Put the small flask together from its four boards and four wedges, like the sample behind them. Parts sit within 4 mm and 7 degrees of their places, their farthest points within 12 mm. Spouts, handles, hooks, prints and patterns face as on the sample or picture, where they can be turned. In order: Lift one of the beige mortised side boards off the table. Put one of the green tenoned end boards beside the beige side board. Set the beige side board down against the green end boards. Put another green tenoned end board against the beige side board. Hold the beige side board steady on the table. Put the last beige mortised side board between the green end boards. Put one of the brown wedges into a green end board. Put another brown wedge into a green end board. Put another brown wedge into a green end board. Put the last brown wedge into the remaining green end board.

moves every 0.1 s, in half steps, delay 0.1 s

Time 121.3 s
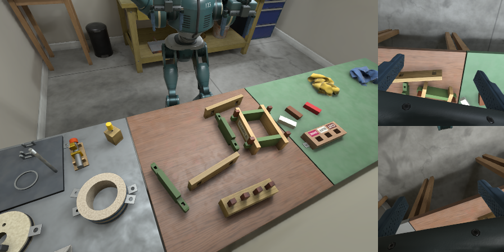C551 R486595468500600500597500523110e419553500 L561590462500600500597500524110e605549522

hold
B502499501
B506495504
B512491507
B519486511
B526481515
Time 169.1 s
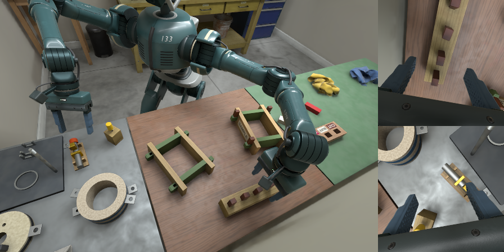C551 R422626341500591459400501501076e389562430 L571631304500600500461500592076e586590377

L502532501500500500460
L501550502502500501460
L499560502502500501460
L500552500500500500460
L502532501500500500460
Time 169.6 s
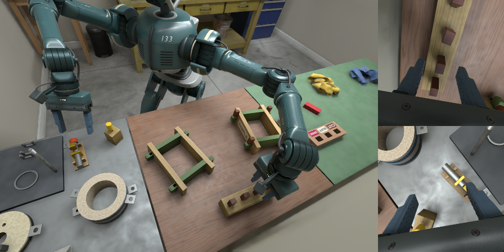C551 R422626341500591459400501501076e389562430 L571639305500600500461500592050e587592378

L500514500500500500464
hold
hold
hold
hold
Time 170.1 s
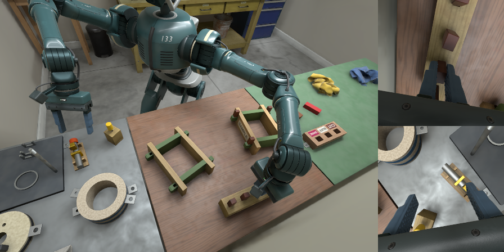C551 R422626341500591459400501502076e389562430 L571645304500600500461500592013e587593378

L500496500
L500488500
L500474500
L500452500
L496432501
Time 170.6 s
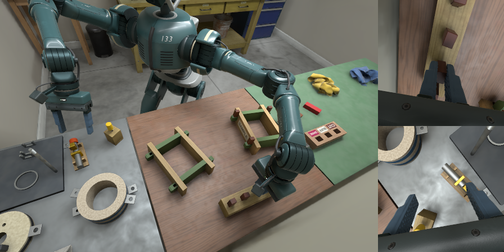C551 R422626341500591459400501502076e389562430 L571641305500600500461500592013e587592378

L479422501500496500500
L460424502500494500500
L429438504500490500500
L401458505500488500500
L378478507500486500500e461476475
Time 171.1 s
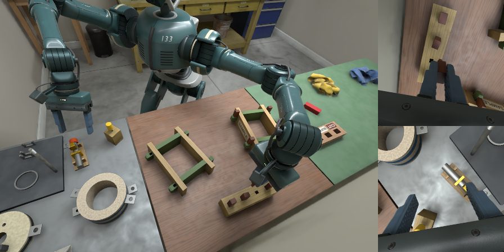C551 R422626341500591459400501502076e389562430 L560623305499600500456500590013e583587375

L368494507500486500500e453476473
L364500508500484500500
L364502508500484500500
L364506508499484502500
L372512508499486502500
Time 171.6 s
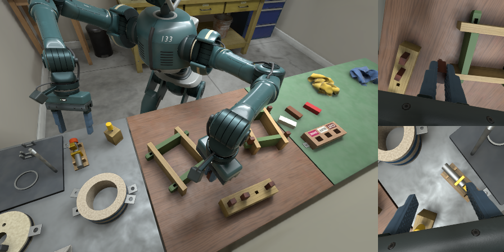C551 R422626341500591459400501502076e389562430 L529621307500600500445500584013e570582368

L391524507499488502500
L418534505502490501500
L450534501502492501500
L473528501
L492516500
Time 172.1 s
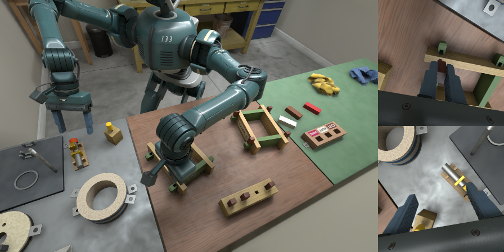C551 R422626341500591459400501502076e389562430 L503628308500600501437499577013e555582361

L498506499498500501500
hold
hold
L500508500
L500518500
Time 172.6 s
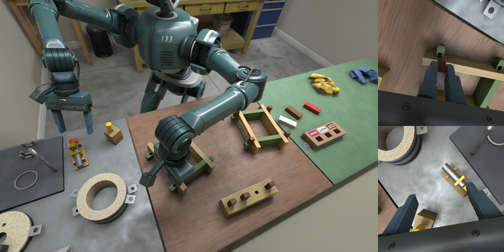C551 R422626341500591459400501501076e389562430 L502630308499600500437500577013e555583361

L500530500501500498500
L501534498
L502534499
L504530499
L504528501502500499500
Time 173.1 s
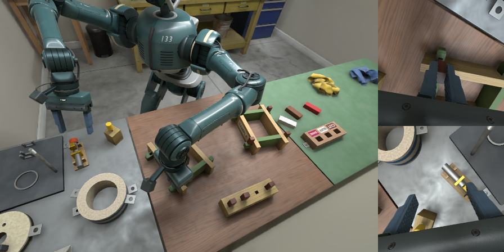C551 R422626341500591459400501502076e389562430 L502637308500600500437500577013e555586360

L506532500e497504497
L508536500
L508538500
L508538500
L508538500
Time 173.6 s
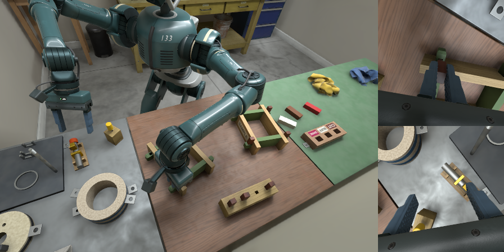C551 R422626341500591459400501502076e389562430 L502638308499600499437500577013e556586360

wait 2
L508546500
L508556500
L508562500
L508566500505498497500
L508568500
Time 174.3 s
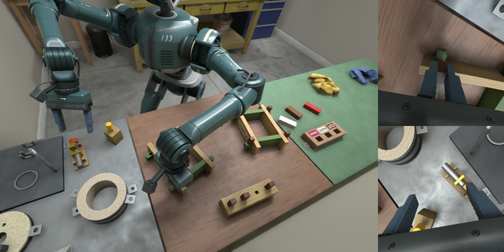C551 R422626341500591458400501501076e389562430 L502641308500600500437500577013e556587360

L508570500
L508566500
L511562499
hold
L508548500
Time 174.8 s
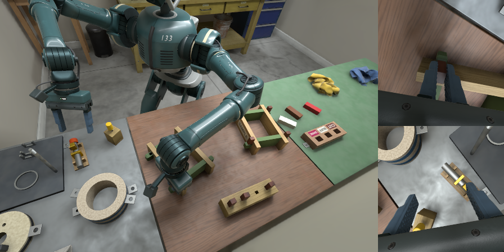C551 R422626341500591458400501501076e389562430 L502646308500600501436500577013e555589360

L506534500501500498500
L502520501500500500500
L500512500
L498506499500500500500
L498504499
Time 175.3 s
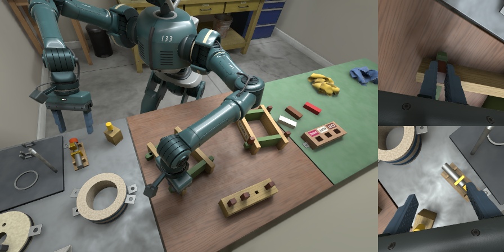C551 R422626341500591459400501501076e389562430 L502646308500600500436500577013e556589360

hold
hold
L498504499500500500540
L498502499500500500540
L498502499500500500540
L500498500500500500540
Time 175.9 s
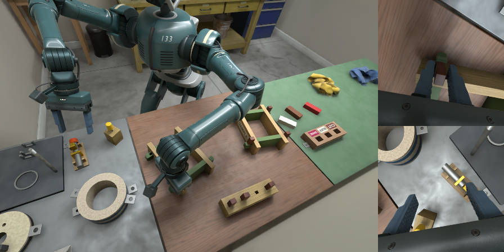C551 R422626341500591459400501502076e389562430 L502646308500600500436500577026e556589360

L500488500500500500540
L502476501500500500537
L512460501500502500500
L529452501500504500500
L556454500499506502500
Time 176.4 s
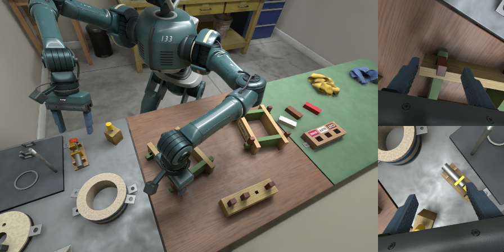C551 R422626341500591459400501502076e389562430 L504640308500600500437500578071e556587360

L583464499500508500500
L612476500500510500500
L626486502500514500500
L634492502500514500500
L634492502500514500500e567506542
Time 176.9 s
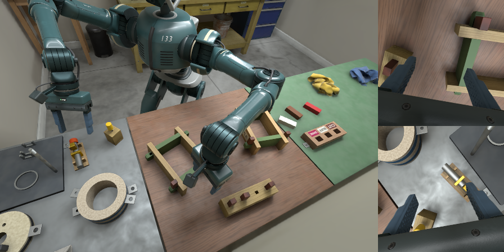C551 R422626341500591459400501501076e389562430 L530632308500600500445500583076e572586367

L632492500500514500500
L632490500498514499500
L632492501498514499500
L630492501500514500500
L614498501501512498500
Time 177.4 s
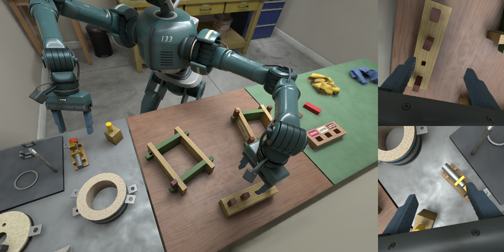C551 R422626341500591459400501501076e389562430 L565630309499600499456500590076e588590379

L591506501501510498500
L560510501
L533510500500502500500
L513506499
hold
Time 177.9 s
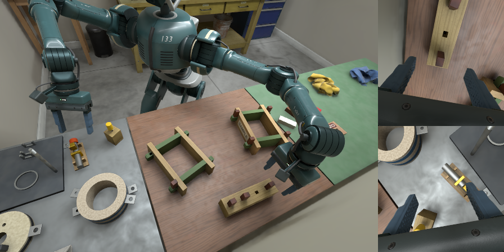C551 R422626341500591459400501502076e389562430 L582632309499600499461500592076e592592383

hold
L500516500501500498460
L502532501501500498460
L502550501501500498460
L501556498500500500460
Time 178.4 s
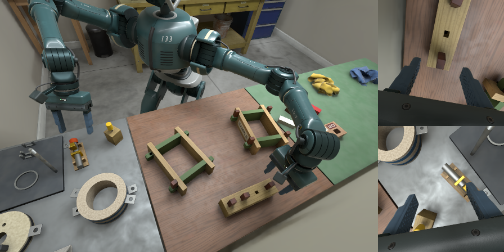C551 R422626341500591459400501501076e389562430 L583636309500600499461501592059e592593383

L500548500500500500460
L500530500500500500460
L500514500500500500464
hold
hold
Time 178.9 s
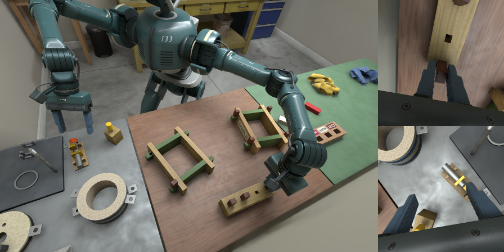C551 R422626341500591459400501501076e389562430 L583645309500600500461500592014e593596384

hold
hold
L500498500
L500488500
L500472500
L498452501
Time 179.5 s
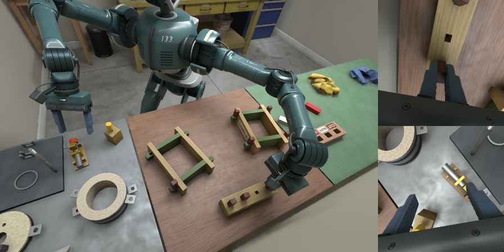C551 R422626341500591459400501501076e389562430 L583644309500600500461500592013e593595384

L491438504
L471436507500498500500e494476498
L445444514500496500500e495478497
L413462525500494500500
L387484530500492500500
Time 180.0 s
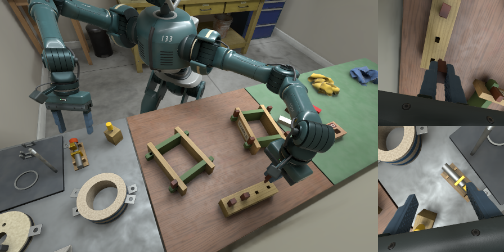C551 R422626341500591459400501502076e389562430 L575628311500600499459501591013e592591383

L371496534502490501500
L364500537502488501500
L362502538499488502500
L362502538499490502500e462478470
L362502538501490502500e451472465
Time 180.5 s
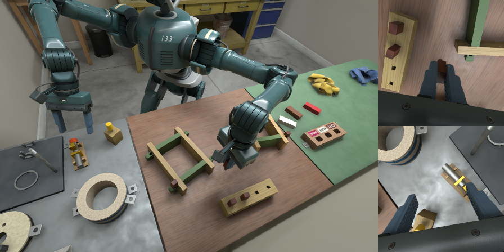C551 R422626341500591459400501502076e389562430 L541628320501600499451501587013e588589379

L362502536502488501500e440472460
L362502536500488500500e431474457
L362500538499488502500e424474459
L364500539499490502500e417478462
L367502535499490502500e406480463
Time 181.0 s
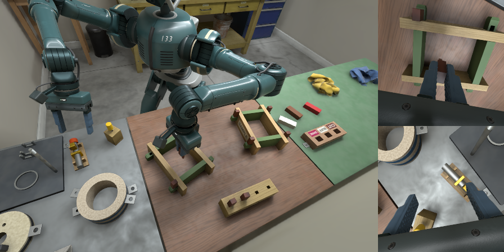C551 R422626341500591459400501502076e389562430 L505628330501600499442501582013e571582368

L382506531500490500500e413484471
L404510527499492502500e426488481
L438512517499494502500
L466510510
L487506503
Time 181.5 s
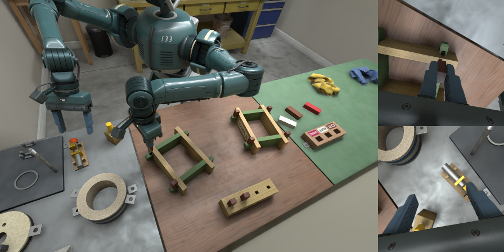C551 R422626341500591459400501502076e389562430 L480630337501600499437501578013e551578361

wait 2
L500500500
L500502500
L500510500
L500518500502500501500
L501526498
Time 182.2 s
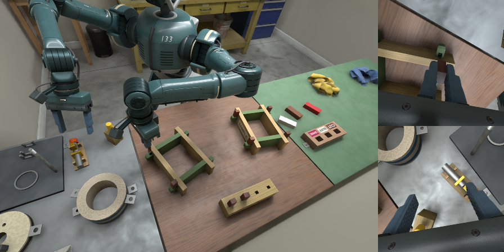C551 R422626341500591459400501501076e389562430 L478631337500600499437501577013e550579361

L501530498
L501530498501500498500
L502528501
L504526501
L506530500502500499500
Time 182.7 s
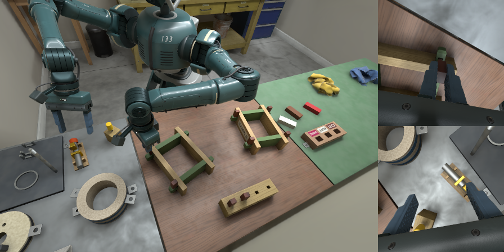C551 R422626341500591459400501502076e389562430 L478638337501600500437500577013e549582360

L506534500
L508536500
hold
L506532500
hold
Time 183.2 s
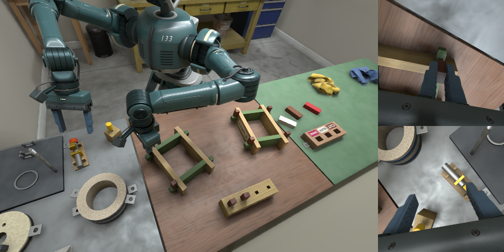C551 R422626341500591459400501502076e389562430 L479639337500600501437500577013e550583360

hold
L506538502
L506548502503500497500
L508554502
L508554502
L508552502
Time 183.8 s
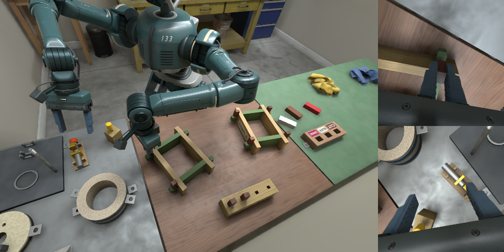C551 R422626341500591459400501501076e389562430 L479642337500600501437500577013e550584359

L506554502
L508554500
L508550500
hold
L508538500
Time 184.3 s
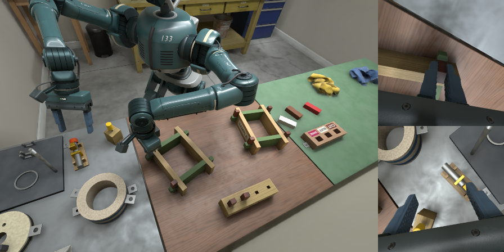C551 R422626341500591459400501501076e389562430 L479646337500600501437500577013e550586359

L506528502
L502516501501500498500
L502508501500500500500
L500504500
L500502500
hold
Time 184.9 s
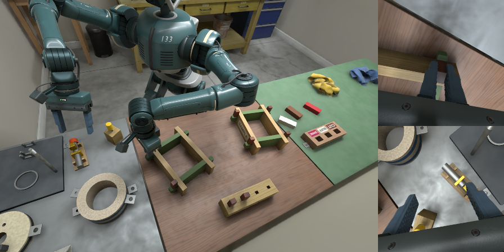C551 R422626341500591459400501501076e389562430 L479646337500600501436500577013e550586359

hold
L500502500500500500540
L500500500500500500540
L500500500500500500540
L500496500500500500540
L500488500500500500540
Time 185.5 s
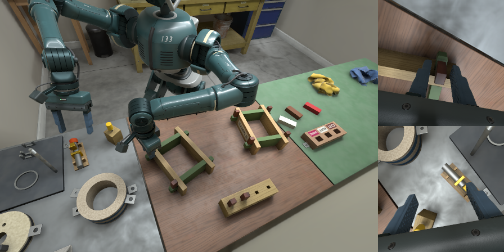C551 R422626341500591459400501502076e389562430 L479646337500600501437500577035e550586359

L501476498500500500532
L508462494500502500500e507478506
L521454489
L547456479500506500500
L570464469500510500500
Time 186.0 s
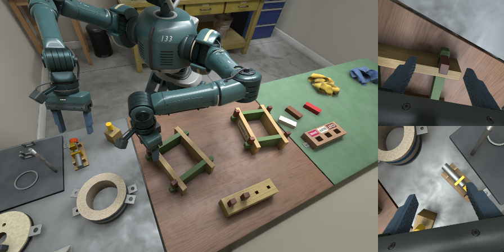C551 R422626341500591459400501502076e389562430 L481639336501600501437500578076e552582360

L592476458500514500500
L606488449500516500500
L614492445500516500500
L616492445500516500500
L615490447500518500500e551510526
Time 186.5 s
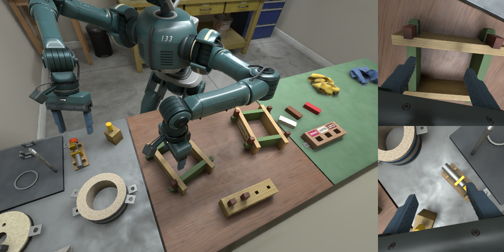C551 R422626341500591459400501501076e389562430 L505633325500600501447500585076e568584366

L616492445498518499500e545506526
L616492445498518499500e536506522
L616492445498516499500
L615492447500516500500
L611494448500516500500
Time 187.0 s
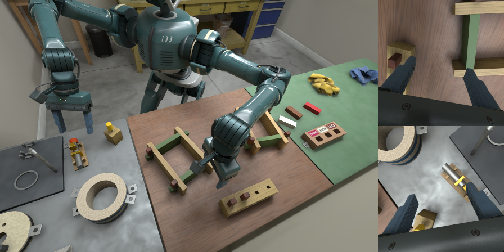C551 R422626341500591459400501501076e389562430 L536630311499600500461500592076e579586372

L597500455498516499500
L578506463499512498500
L550510476499508498500
L526510486
hold
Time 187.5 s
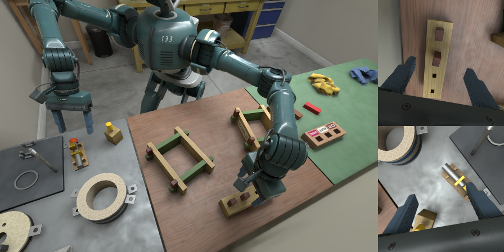C551 R422626341500591459400501502076e389562430 L558631301499600500472500596076e579588372

L503502497500500500500
hold
hold
L498514501500502500460
L498532499500502500460
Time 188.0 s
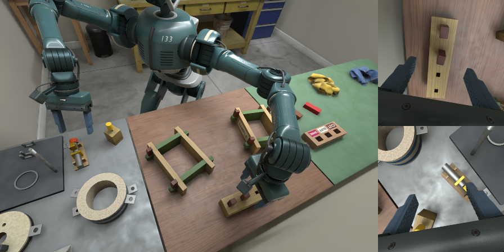C551 R422626341500591459400501501076e389562430 L560631300500600500472500596076e579588372

L498552499500500500460
L500560500500500500460
L500548500500500500460
L500528500500500500460
L500514500498500499465
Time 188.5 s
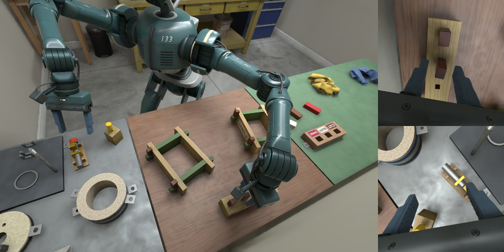C551 R422626341500591459400501501076e389562430 L560643300500600500473500596035e580592372

hold
hold
hold
hold
L500498500
L500488500
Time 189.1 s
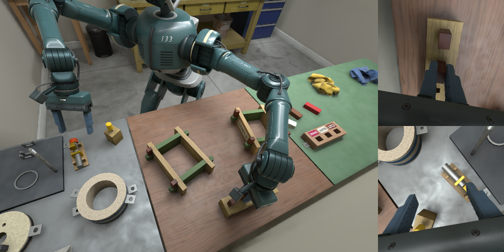C551 R422626341500591459400501501076e389562430 L559645300500600499473501596013e581593372

L500476500
L498456499e494478498
L498440501500502500500
L493434513500514500500
L484442523502528501500
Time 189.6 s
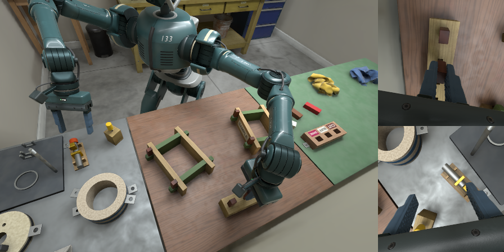C551 R422626341500591459400501502076e389562430 L559636300500600499473501596013e580589372

L473462539502546501500
L462480552500562500500
L457492563500574500500
L451498568500580500500
L451502570502582501500
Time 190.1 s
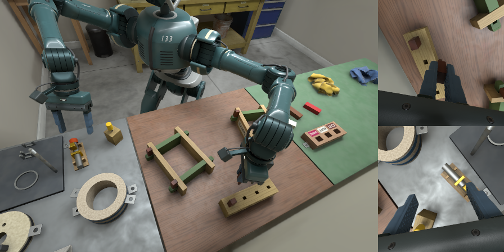C551 R422626341500591459400501501076e389562430 L553627309500600499511501599013e585588377

L451502570502584501500
L451502568502582501500
L451500570502582501500e513500514
L451500570502582501500e510496511
L451500568500582500500
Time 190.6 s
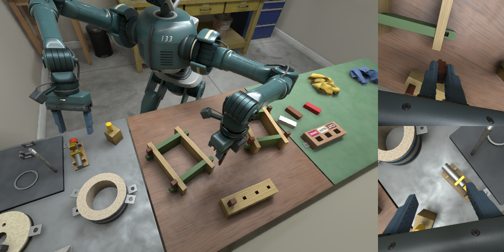C551 R422626341500591459400501501076e389562430 L539627329500600499581501559013e590590381

L451502568500582500500
L451502568502582501500
L451500570502582501500
L451500568502582501500
L451500570500582500500
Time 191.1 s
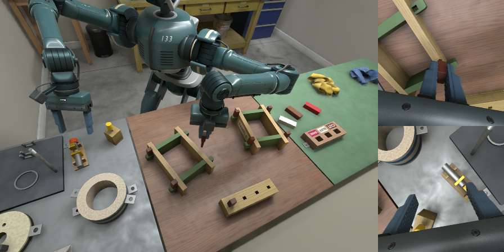C551 R422626341500591459400501502076e389562430 L526628347500600499599500488013e590590381

L452502566500580500500e485484488
L458506559500570500500
L467508547502556501500
L479512532502538501500
L490512516500520500500
